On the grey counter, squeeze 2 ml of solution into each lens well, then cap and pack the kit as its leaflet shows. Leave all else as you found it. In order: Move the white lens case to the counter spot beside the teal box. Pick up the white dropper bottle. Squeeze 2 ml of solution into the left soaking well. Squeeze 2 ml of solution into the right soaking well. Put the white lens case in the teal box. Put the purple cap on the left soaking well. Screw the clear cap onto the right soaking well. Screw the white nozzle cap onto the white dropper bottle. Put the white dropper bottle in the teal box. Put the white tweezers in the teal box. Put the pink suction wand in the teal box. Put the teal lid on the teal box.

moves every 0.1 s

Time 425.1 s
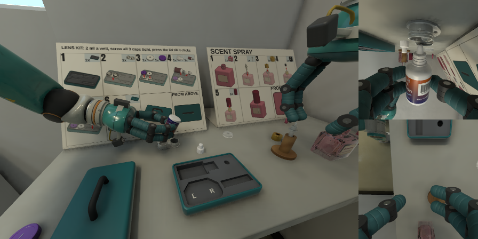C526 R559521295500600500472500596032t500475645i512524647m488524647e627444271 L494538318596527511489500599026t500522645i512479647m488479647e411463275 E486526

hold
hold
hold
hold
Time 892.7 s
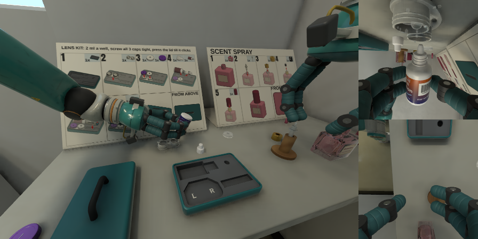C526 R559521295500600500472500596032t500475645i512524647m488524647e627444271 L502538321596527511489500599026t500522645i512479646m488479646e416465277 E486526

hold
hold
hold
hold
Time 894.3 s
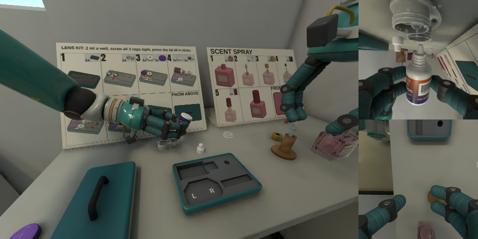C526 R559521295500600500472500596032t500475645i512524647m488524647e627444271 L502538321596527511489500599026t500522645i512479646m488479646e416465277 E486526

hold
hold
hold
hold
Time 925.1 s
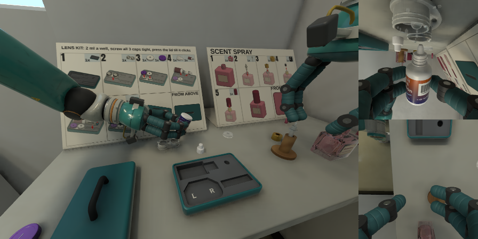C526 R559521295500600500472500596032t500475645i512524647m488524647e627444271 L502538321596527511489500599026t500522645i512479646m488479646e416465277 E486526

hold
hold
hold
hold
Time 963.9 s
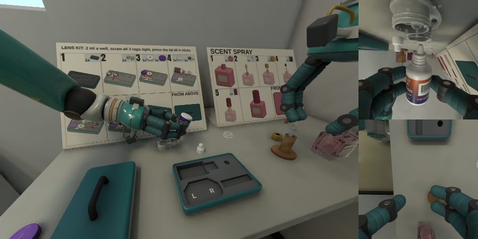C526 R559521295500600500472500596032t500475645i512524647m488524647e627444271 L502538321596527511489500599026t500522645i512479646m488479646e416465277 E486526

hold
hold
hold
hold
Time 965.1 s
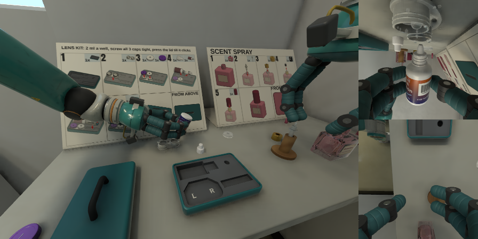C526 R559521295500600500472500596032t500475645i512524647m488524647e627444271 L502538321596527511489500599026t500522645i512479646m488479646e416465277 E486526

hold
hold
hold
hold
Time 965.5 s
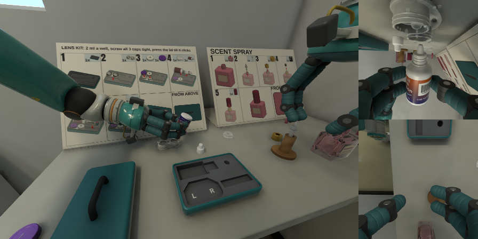C526 R559521295500600500472500596032t500475645i512524647m488524647e627444271 L502538321596527511489500599026t500522645i512479646m488479646e416465277 E486526

hold
hold
hold
hold
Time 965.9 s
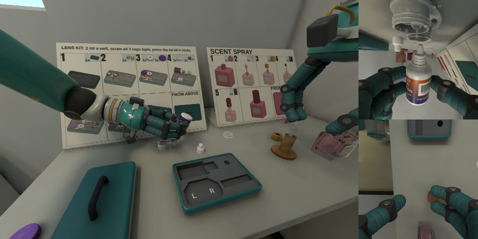C526 R559521295500600500472500596032t500475645i512524647m488524647e627444271 L502538321596527511489500599026t500522645i512479646m488479646e416465277 E486526

hold
hold
hold
hold
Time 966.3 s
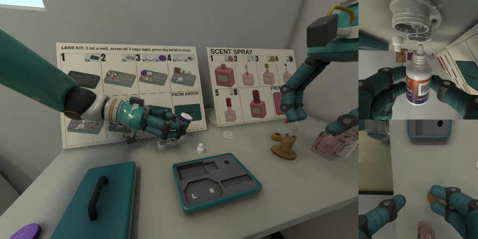C526 R559521295500600500472500596032t500475645i512524647m488524647e627444271 L502538321596527511489500599026t500522645i512479646m488479646e416465277 E486526

hold
hold
hold
hold
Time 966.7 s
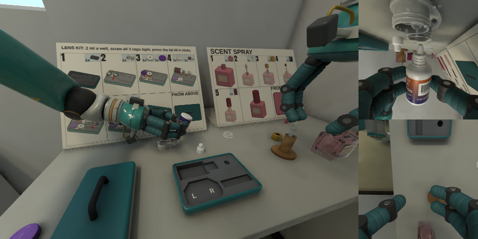C526 R559521295500600500472500596032t500475645i512524647m488524647e627444271 L502538321596527511489500599026t500522645i512479646m488479646e416465277 E486526

hold
hold
hold
hold
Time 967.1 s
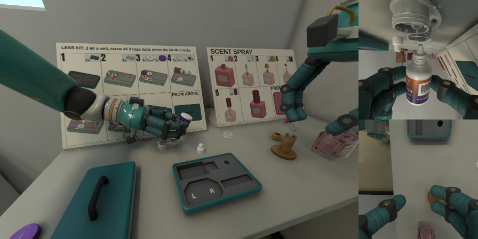C526 R559521295500600500472500596032t500475645i512524647m488524647e627444271 L502538321596527511489500599026t500522645i512479646m488479646e416465277 E486526

hold
hold
hold
hold
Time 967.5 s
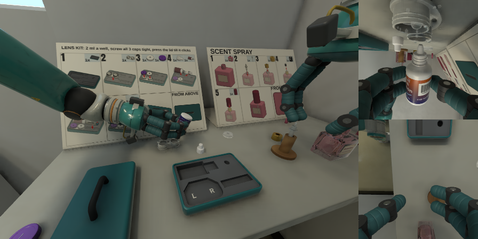C526 R559521295500600500472500596032t500475645i512524647m488524647e627444271 L502538321596527511489500599026t500522645i512479646m488479646e416465277 E486526

hold
hold
hold
hold
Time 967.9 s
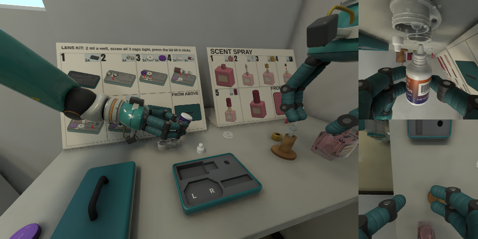C526 R559521295500600500472500596032t500475645i512524647m488524647e627444271 L502538321596527511489500599026t500522645i512479646m488479646e416465277 E486526

hold
hold
hold
hold
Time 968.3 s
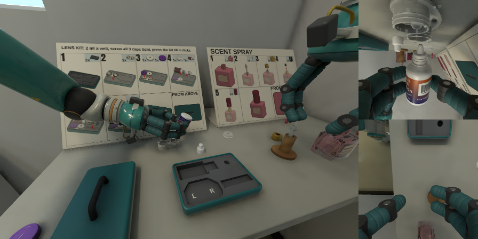C526 R559521295500600500472500596032t500475645i512524647m488524647e627444271 L502538321596527511489500599026t500522645i512479646m488479646e416465277 E486526

hold
hold
hold
hold
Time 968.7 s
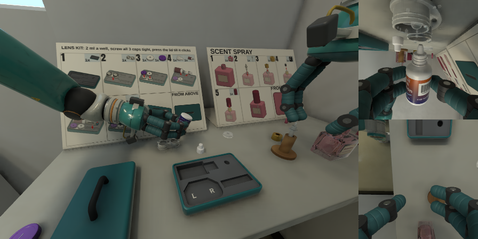C526 R559521295500600500472500596032t500475645i512524647m488524647e627444271 L502538321596527511489500599026t500522645i512479646m488479646e416465277 E486526

hold
hold
hold
hold
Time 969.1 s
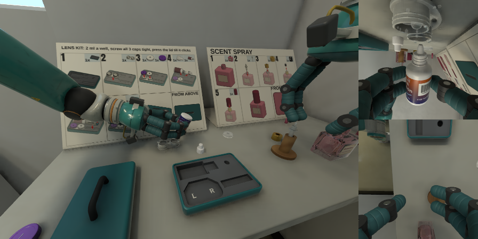C526 R559521295500600500472500596032t500475645i512524647m488524647e627444271 L502538321596527511489500599026t500522645i512479646m488479646e416465277 E486526

hold
hold
hold
hold
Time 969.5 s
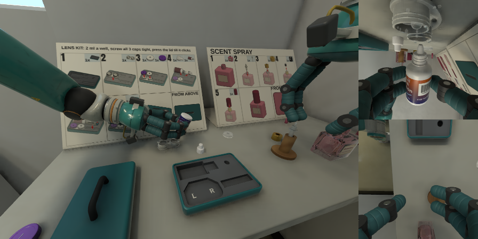C526 R559521295500600500472500596032t500475645i512524647m488524647e627444271 L502538321596527511489500599026t500522645i512479646m488479646e416465277 E486526

hold
hold
hold
hold
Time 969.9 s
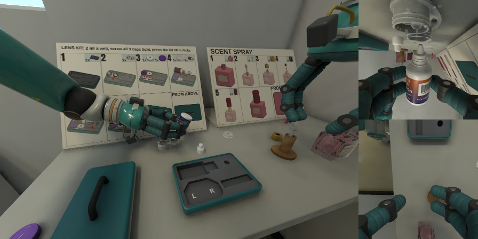C526 R559521295500600500472500596032t500475645i512524647m488524647e627444271 L502538321596527511489500599026t500522645i512479646m488479646e416465277 E486526

hold
hold
hold
Lm500510497
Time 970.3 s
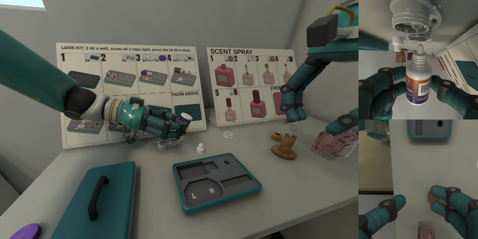C526 R559521295500600500472500596032t500475645i512524647m488524647e627444271 L502538321596527511489500599026t500522645i512479646m488479646e416465277 E486526

hold
hold
hold
hold
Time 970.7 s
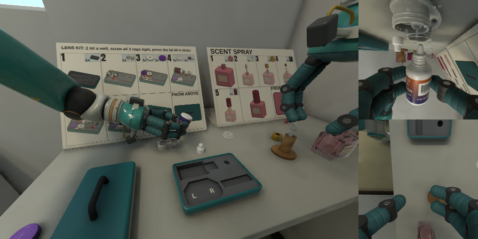C526 R559521295500600500472500596032t500475645i512524647m488524647e627444271 L502538321596527511489500599026t500522645i512479646m488479646e416465277 E486526

hold
hold
hold
hold
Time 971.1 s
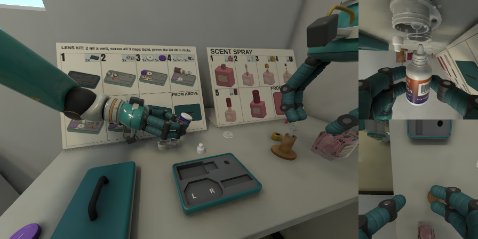C526 R559521295500600500472500596032t500475645i512524647m488524647e627444271 L502538321596527511489500599026t500522645i512479646m488479646e416465277 E486526

hold
hold
hold
hold
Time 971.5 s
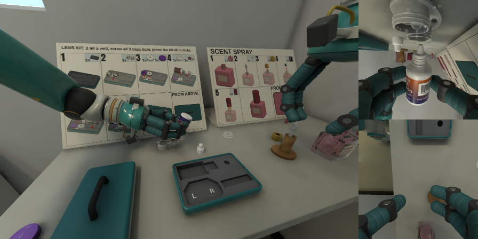C526 R559521295500600500472500596032t500475645i512524647m488524647e627444271 L502538321596527511489500599026t500522645i512479646m488479646e416465277 E486526

hold
hold
hold
hold
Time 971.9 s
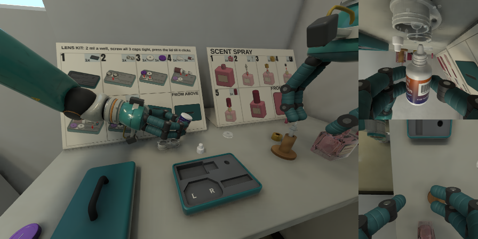C526 R559521295500600500472500596032t500475645i512524647m488524647e627444271 L502538321596527511489500599026t500522645i512479646m488479646e416465277 E486526

hold
hold
hold
hold
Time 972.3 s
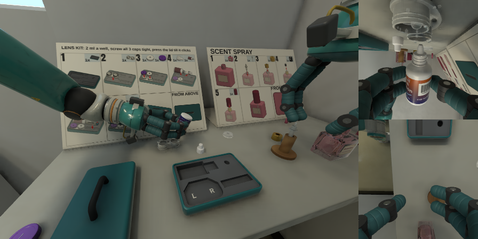C526 R559521295500600500472500596032t500475645i512524647m488524647e627444271 L502538321596527511489500599026t500522645i512479646m488479646e416465277 E486526

hold
hold
hold
hold
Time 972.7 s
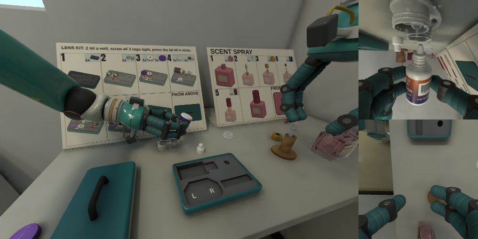C526 R559521295500600500472500596032t500475645i512524647m488524647e627444271 L502538321596527511489500599026t500522645i512479646m488479646e416465277 E486526

hold
hold
hold
hold
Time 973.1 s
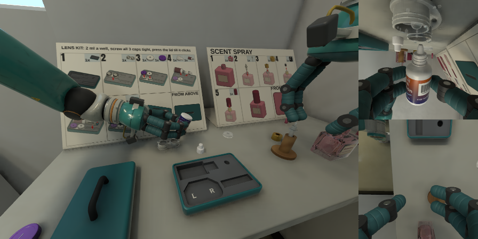C526 R559521295500600500472500596032t500475645i512524647m488524647e627444271 L502538321596527511489500599026t500522645i512479646m488479646e416465277 E486526

hold
hold
hold
hold
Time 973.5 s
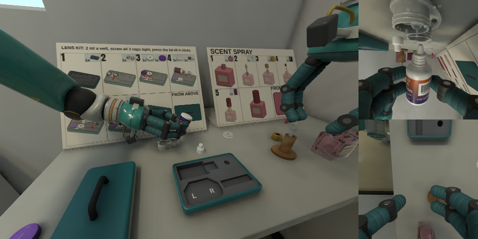C526 R559521295500600500472500596032t500475645i512524647m488524647e627444271 L502538321596527511489500599026t500522645i512479646m488479646e416465277 E486526

hold
hold
hold
hold
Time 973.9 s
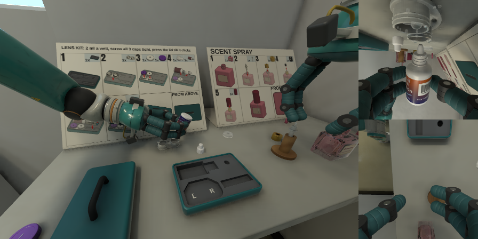C526 R559521295500600500472500596032t500475645i512524647m488524647e627444271 L502538321596527511489500599026t500522645i512479646m488479646e416465277 E486526

hold
hold
hold
hold
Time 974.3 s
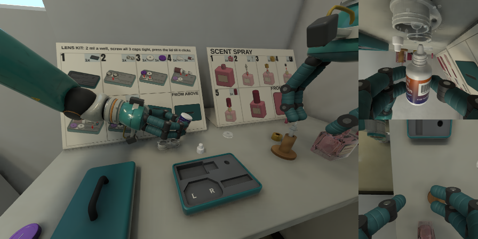C526 R559521295500600500472500596032t500475645i512524647m488524647e627444271 L502538321596527511489500599026t500522645i512479646m488479646e416465277 E486526

hold
hold
hold
hold
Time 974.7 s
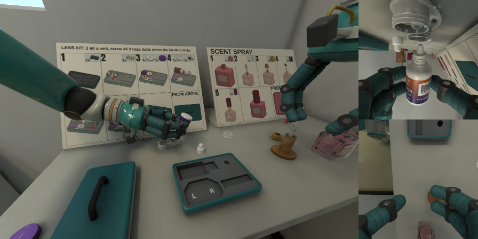C526 R559521295500600500472500596032t500475645i512524647m488524647e627444271 L502538321596527511489500599026t500522645i512479646m488479646e416465277 E486526

hold
hold
hold
hold
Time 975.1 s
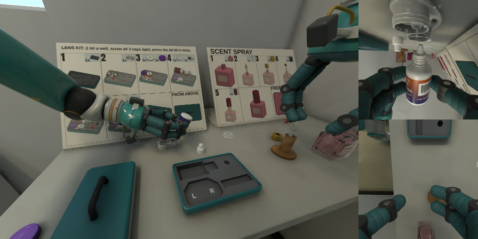C526 R559521295500600500472500596032t500475645i512524647m488524647e627444271 L502538321596527511489500599026t500522645i512479646m488479646e416465277 E486526

hold
hold
hold
hold
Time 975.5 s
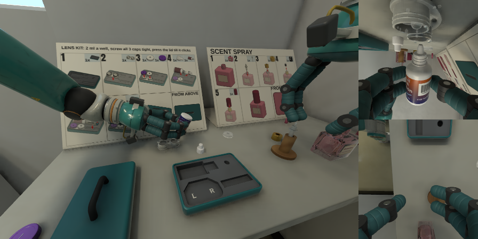C526 R559521295500600500472500596032t500475645i512524647m488524647e627444271 L502538321596527511489500599026t500522645i512479646m488479646e416465277 E486526

hold
hold
hold
hold
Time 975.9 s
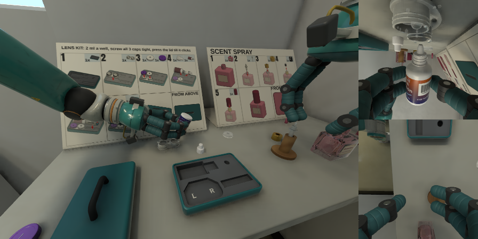C526 R559521295500600500472500596032t500475645i512524647m488524647e627444271 L502538321596527511489500599026t500522645i512479646m488479646e416465277 E486526

hold
hold
hold
hold
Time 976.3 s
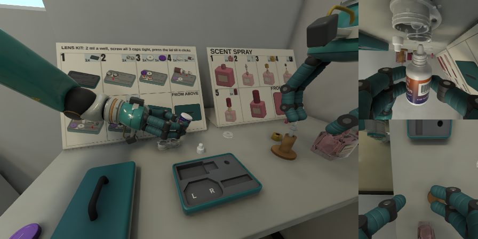C526 R559521295500600500472500596032t500475645i512524647m488524647e627444271 L502538321596527511489500599026t500522645i512479646m488479646e416465277 E486526

hold
hold
hold
hold
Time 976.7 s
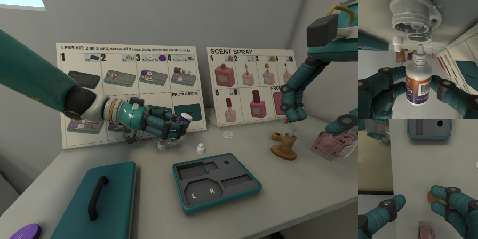C526 R559521295500600500472500596032t500475645i512524647m488524647e627444271 L502538321596527511489500599026t500522645i512479646m488479646e416465277 E486526

hold
hold
hold
hold
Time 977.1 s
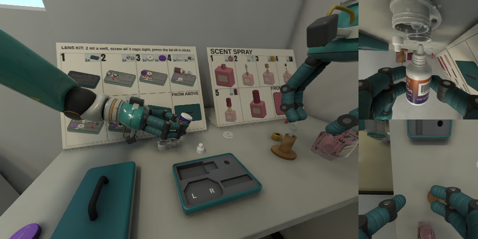C526 R559521295500600500472500596032t500475645i512524647m488524647e627444271 L502538321596527511489500599026t500522645i512479646m488479646e416465277 E486526

hold
hold
hold
hold
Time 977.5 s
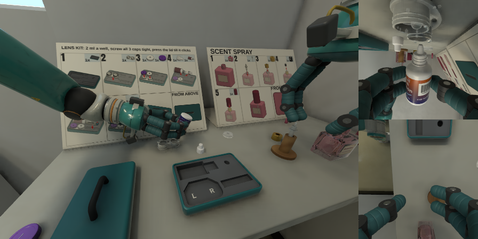C526 R559521295500600500472500596032t500475645i512524647m488524647e627444271 L502538321596527511489500599026t500522645i512479646m488479646e416465277 E486526

hold
hold
hold
hold
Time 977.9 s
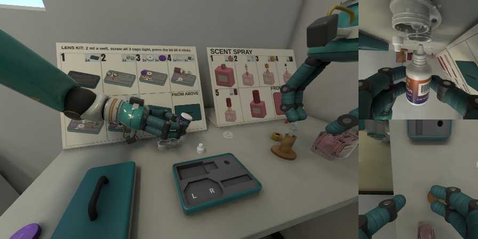C526 R559521295500600500472500596032t500475645i512524647m488524647e627444271 L502538321596527511489500599026t500522645i512479646m488479646e416465277 E486526

hold
hold
hold
hold
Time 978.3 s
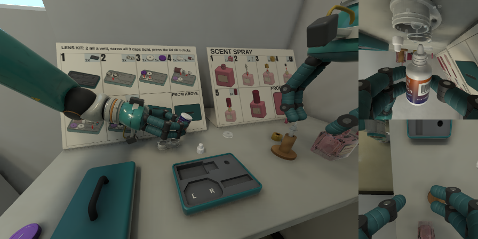C526 R559521295500600500472500596032t500475645i512524647m488524647e627444271 L502538321596527511489500599026t500522645i512479646m488479646e416465277 E486526

hold
hold
hold
hold
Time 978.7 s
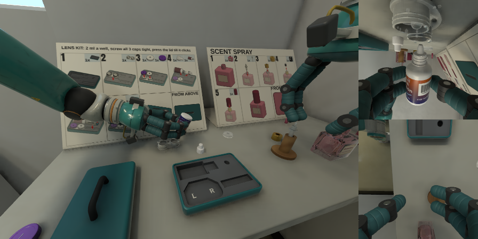C526 R559521295500600500472500596032t500475645i512524647m488524647e627444271 L502538321596527511489500599026t500522645i512479646m488479646e416465277 E486526

hold
hold
hold
hold
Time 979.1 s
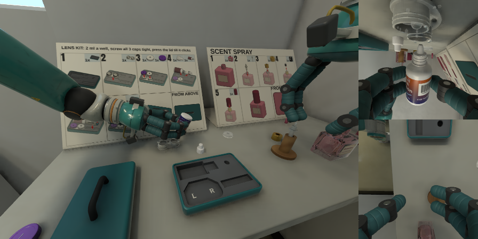C526 R559521295500600500472500596032t500475645i512524647m488524647e627444271 L502538321596527511489500599026t500522645i512479646m488479646e416465277 E486526

hold
hold
hold
hold
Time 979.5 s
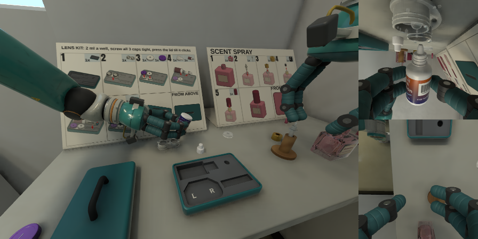C526 R559521295500600500472500596032t500475645i512524647m488524647e627444271 L502538321596527511489500599026t500522645i512479646m488479646e416465277 E486526

hold
hold
hold
hold
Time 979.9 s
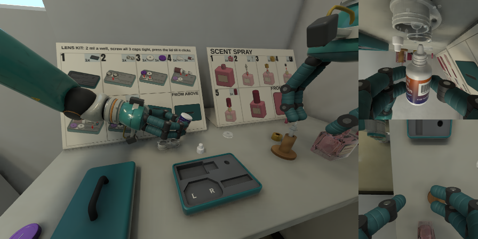C526 R559521295500600500472500596032t500475645i512524647m488524647e627444271 L502538321596527511489500599026t500522645i512479646m488479646e416465277 E486526

hold
hold
hold
hold
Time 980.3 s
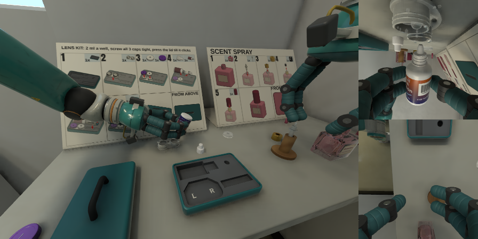C526 R559521295500600500472500596032t500475645i512524647m488524647e627444271 L502538321596527511489500599026t500522645i512479646m488479646e416465277 E486526

hold
hold
hold
hold
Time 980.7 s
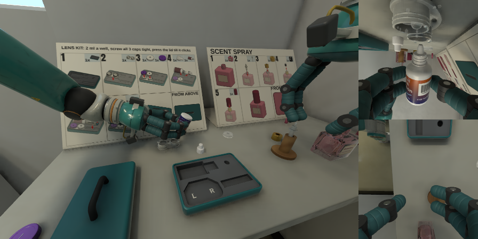C526 R559521295500600500472500596032t500475645i512524647m488524647e627444271 L502538321596527511489500599026t500522645i512479646m488479646e416465277 E486526

hold
hold
hold
hold
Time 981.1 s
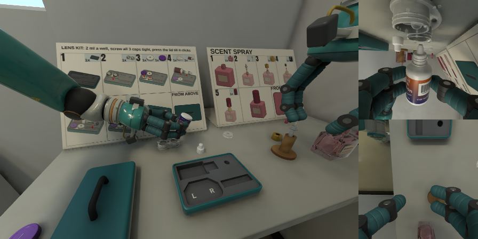C526 R559521295500600500472500596032t500475645i512524647m488524647e627444271 L502538321596527511489500599026t500522645i512479646m488479646e416465277 E486526

hold
hold
hold
hold
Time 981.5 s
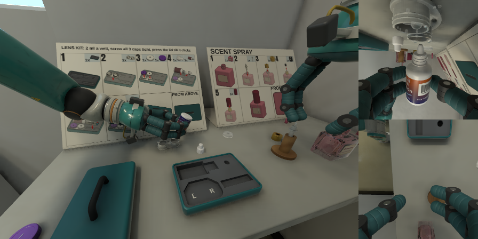C526 R559521295500600500472500596032t500475645i512524647m488524647e627444271 L502538321596527511489500599026t500522645i512479646m488479646e416465277 E486526

hold
hold
hold
hold
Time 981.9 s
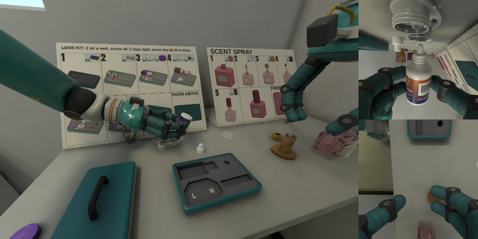C526 R559521295500600500472500596032t500475645i512524647m488524647e627444271 L502538321596527511489500599026t500522645i512479646m488479646e416465277 E486526

hold
hold
hold
hold
